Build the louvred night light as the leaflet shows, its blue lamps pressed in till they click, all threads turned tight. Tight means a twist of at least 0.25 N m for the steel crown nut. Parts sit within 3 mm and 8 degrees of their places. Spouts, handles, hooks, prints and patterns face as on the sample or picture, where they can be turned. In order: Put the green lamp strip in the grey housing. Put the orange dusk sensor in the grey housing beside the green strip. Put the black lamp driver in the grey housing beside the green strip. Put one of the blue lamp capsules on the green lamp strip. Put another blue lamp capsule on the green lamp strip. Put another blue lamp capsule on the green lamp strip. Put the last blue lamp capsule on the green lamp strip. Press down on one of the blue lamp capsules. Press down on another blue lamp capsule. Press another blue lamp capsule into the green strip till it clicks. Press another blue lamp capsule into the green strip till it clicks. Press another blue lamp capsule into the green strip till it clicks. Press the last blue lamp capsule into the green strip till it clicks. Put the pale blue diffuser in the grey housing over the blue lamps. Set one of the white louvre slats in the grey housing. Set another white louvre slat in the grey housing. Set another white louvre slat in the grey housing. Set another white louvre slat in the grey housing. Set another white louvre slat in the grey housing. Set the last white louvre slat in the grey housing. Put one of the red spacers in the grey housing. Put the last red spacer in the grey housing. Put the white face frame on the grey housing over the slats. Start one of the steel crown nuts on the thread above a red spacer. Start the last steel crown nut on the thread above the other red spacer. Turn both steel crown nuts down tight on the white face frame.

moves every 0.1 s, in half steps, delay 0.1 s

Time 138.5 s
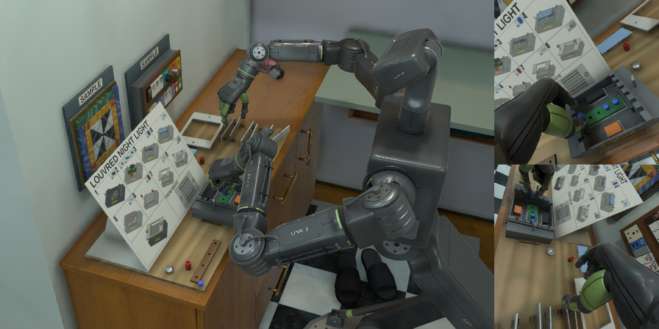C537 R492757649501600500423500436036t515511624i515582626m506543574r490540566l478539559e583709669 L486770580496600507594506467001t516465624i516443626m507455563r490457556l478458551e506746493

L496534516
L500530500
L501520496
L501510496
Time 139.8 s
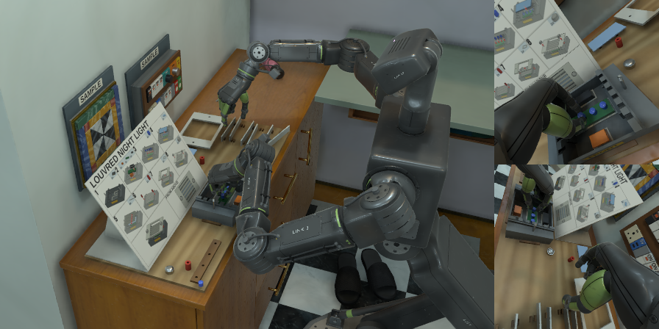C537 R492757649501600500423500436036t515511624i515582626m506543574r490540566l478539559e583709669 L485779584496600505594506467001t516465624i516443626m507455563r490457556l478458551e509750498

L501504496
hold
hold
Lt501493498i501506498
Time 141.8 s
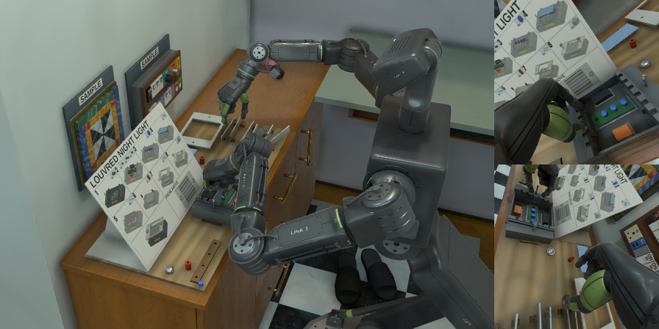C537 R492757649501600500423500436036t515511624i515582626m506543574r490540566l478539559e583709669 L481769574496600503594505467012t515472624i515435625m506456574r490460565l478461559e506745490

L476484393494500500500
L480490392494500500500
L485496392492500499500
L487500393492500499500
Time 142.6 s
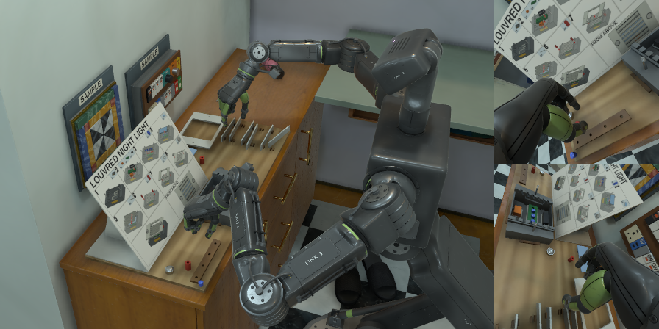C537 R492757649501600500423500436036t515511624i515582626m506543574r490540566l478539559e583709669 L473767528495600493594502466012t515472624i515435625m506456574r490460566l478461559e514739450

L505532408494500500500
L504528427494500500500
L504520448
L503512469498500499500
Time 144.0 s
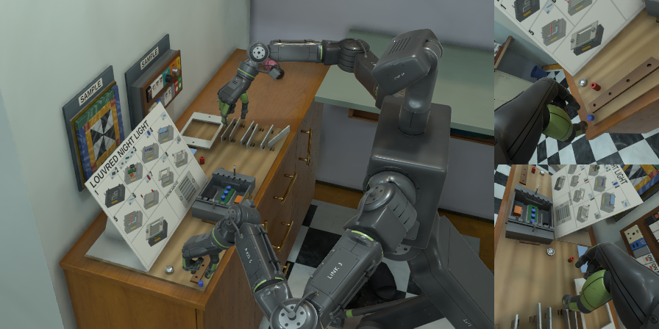C537 R492757649501600500423500436036t515511624i515582626m506543574r490540566l478539559e583709669 L474775505496599487594500467012t515472624i515435625m506456574r490460566l478461559e527733431

L501534498
L503540499
L503532499
L503520499
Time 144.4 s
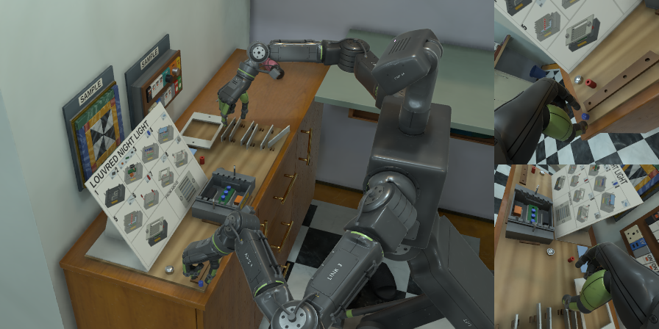C537 R492757649501600500423500436036t515511624i515582626m506543574r490540566l478539559e583709669 L474781505496599487594500467012t515472624i515435625m506456574r490460566l478461559e528735431

hold
hold
Lt500495500i500503500
hold
Lt500495500i500504500
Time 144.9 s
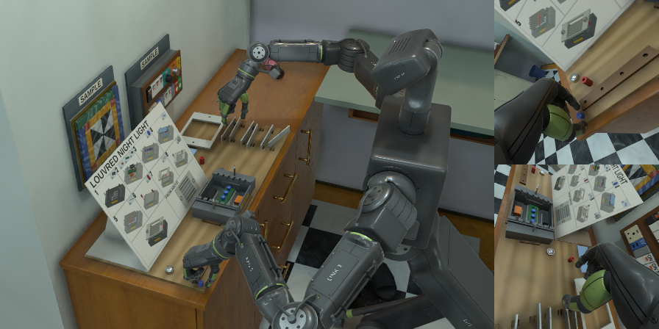C537 R492757649501600500423500436036t515511624i515582626m506543574r490540566l478539559e583709669 L474784505496599487594500467011t515472624i515435625m506456574r490460566l478461559e528736431

Lt500495500i500504500
Lt500496500i500504500
Lt500496500i500504500
Lt500499500i500501500
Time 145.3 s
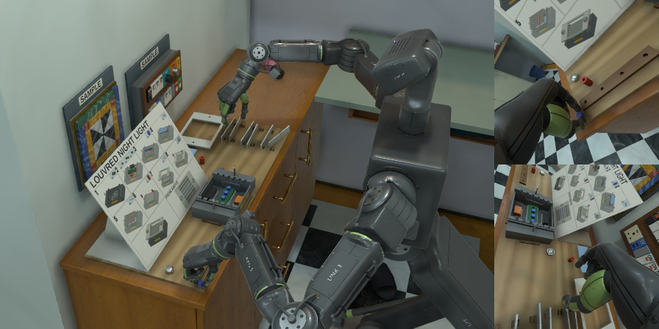C537 R492757649501600500423500436036t515511624i515582626m506543574r490540566l478539559e583709669 L474784505496599487594500467002t515465625i516439625m506456574r490460566l478461559e528736431

Lt500495498i500504498m500500499r500500499
Lt501490497i502509497m500500497r500500497l501499498
Lt501487496i502512496
L501494498t501488496m500500497r500500497l501499497
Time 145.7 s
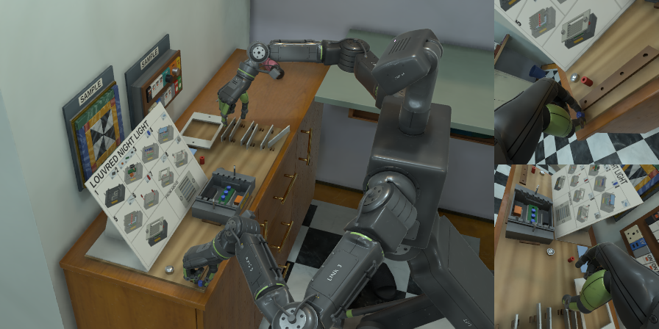C537 R492757649501600500423500436036t515511624i515582626m506543574r490540566l478539559e583709669 L474784505496599487594500467001t515464624i516441625m506456573r490460565l479461559e528736431

L503476499t501488496m500500497r500500497
L502456501m500500497l500500498
L500452500i502512496m500500497r500500497l500500498
L501460498m500500497l500500498
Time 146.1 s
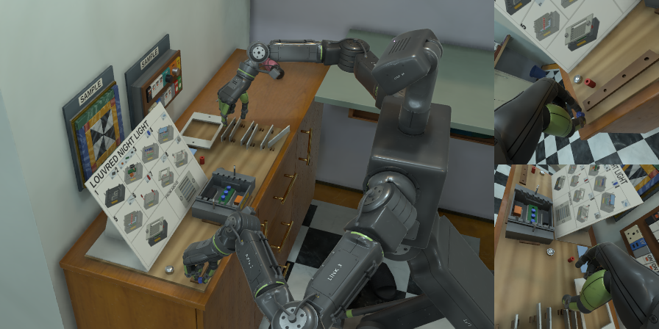C537 R492757649501600500423500436036t515511624i515582626m506543574r490540566l478539559e583709669 L474779505495599487594500467000t515463624i516441625m506456570r490460561l479460555e528735431

L503476499m500500497r500500497l500499498
L502490501
Lm500500497r500499498l500499498
hold
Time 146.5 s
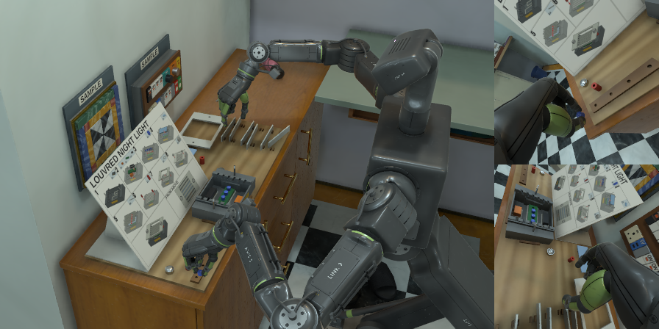C537 R492757649501600500423500436036t515511624i515582626m506543574r490540566l478539559e583709669 L474774505495599487594500467000t515463624i516441625m506456566r490460558l479460553e527733431

L502498501
L506490517m500499498r499499499l500499499
L511482538e472508530
L519476565499500502500
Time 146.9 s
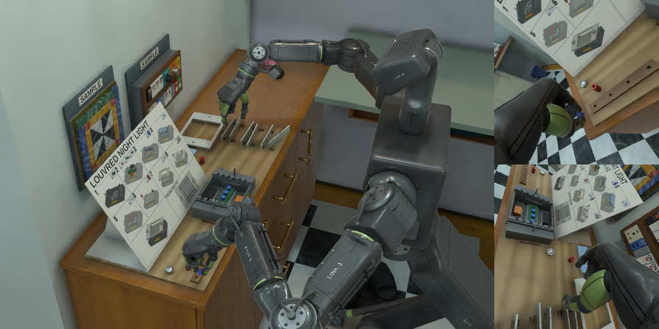C537 R492757649501600500423500436036t515511624i515582626m506543574r490540566l478539559e583709669 L475773508495599487594500467000t515463624i516441625m506455563r490458557l478459551e524734434

L522472583t502488496r500499499
L525472593501500503500
L526476595
L526482595
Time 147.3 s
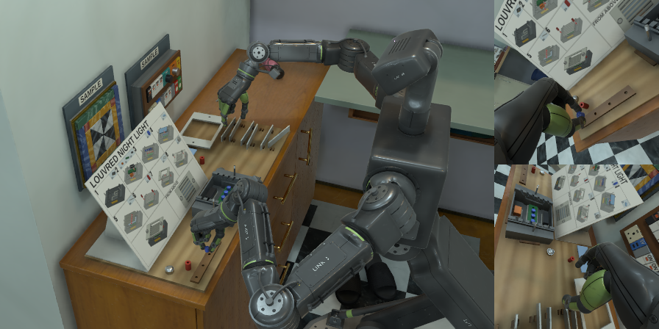C537 R492757649501600500423500436036t515511624i515582626m506543574r490540566l478539559e583709669 L478768523494599487594501467001t515463624i516441625m506455563r490458556l478458551e516738446

L526488595e460512600
L528496596501500503500e469510600
L528498596e477510602
L526498595e483508603
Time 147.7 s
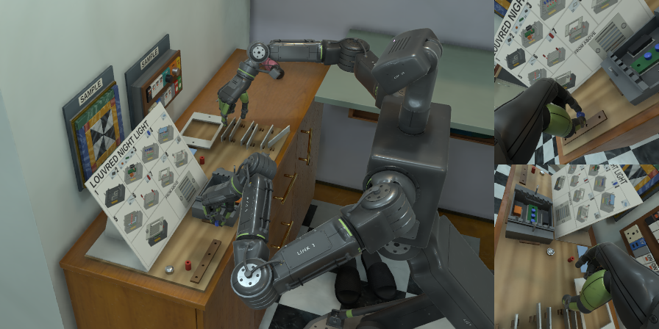C537 R492757649501600500423500436036t515511624i515582626m506543574r490540566l478539559e583709669 L484766544493599488594502467001t515463624i516441625m506455563r490457556l478458551e507742468

L524500595501500503500e490504601
L512506594e497502593
L498514591e503500584
L481520578
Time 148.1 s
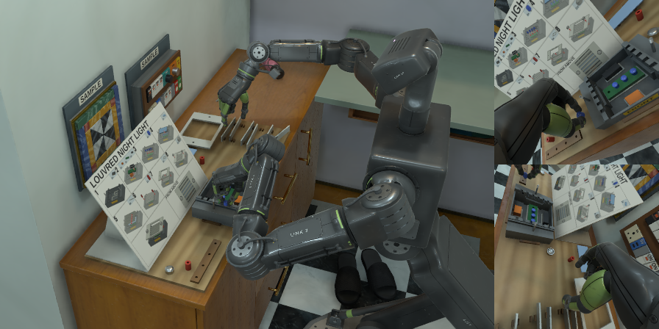C537 R492757649501600500423500436036t515511624i515582626m506543574r490540566l478539559e583709669 L488767565492599488594503467001t515463624i516441625m506455563r490457556l478458551e505743490

L473528560503500503500
L480534535
L491536512
L498528499
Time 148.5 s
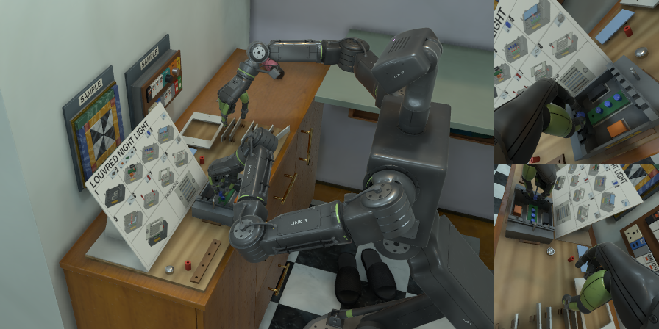C537 R492757649501600500423500436036t515511624i515582626m506543574r490540566l478539559e583709669 L484773579491599488594504467001t515463624i516441625m506455563r490457556l478458551e506743501

L499520497
L501510498
hold
hold
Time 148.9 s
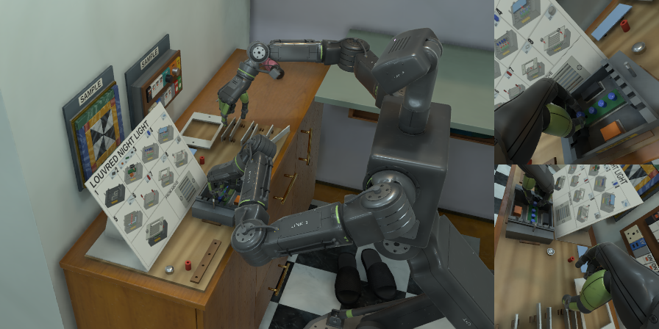C537 R492757649501600500423500436036t515511624i515582626m506543574r490540566l478539559e583709669 L484778579491599489594505467001t515463624i516441625m506455563r490457556l478458551e507746501

L501498496
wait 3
L501498496
hold
hold
